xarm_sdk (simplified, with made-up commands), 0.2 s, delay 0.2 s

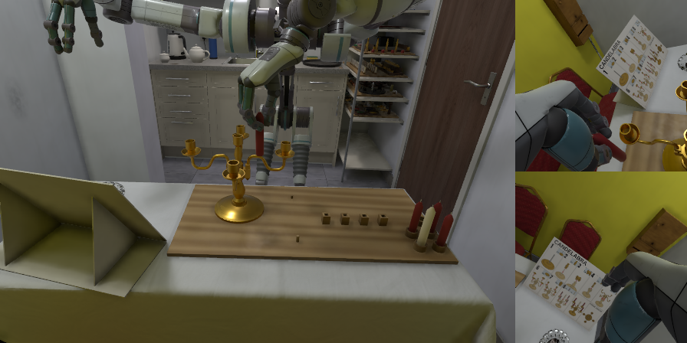R 605 -509 485, 0 0 -100, 100 0 0, 119, tips 21 -14 152, 30 130 154, 6 130 155. L 740 -3 344, -5 1 -100, -73 68 4, 8, tips 22 -43 153, 34 -72 154, 9 -70 154. Base. Camera 1419 96 565, -88 -14 -46, -16 99 1
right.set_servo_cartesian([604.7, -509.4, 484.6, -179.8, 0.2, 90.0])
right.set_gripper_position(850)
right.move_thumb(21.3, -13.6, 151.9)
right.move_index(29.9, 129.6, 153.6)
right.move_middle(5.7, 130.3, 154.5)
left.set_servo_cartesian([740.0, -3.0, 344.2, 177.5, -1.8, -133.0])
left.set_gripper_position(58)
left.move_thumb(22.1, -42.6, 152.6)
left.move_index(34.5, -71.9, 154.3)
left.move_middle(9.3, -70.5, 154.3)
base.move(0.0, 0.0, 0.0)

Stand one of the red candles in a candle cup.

right.set_servo_cartesian([604.6, -509.2, 484.2, -179.9, 0.0, 90.0])
right.move_index(30.0, 129.5, 153.6)
right.move_middle(5.7, 130.2, 154.5)
left.set_servo_cartesian([757.0, -63.7, 345.9, 177.8, -1.4, -132.3])
left.set_gripper_position(0)
left.move_thumb(23.2, -67.5, 143.6)
left.move_index(31.4, -59.1, 149.4)
left.move_middle(8.3, -58.9, 148.8)
base.move(0.0, -0.1, 0.0)
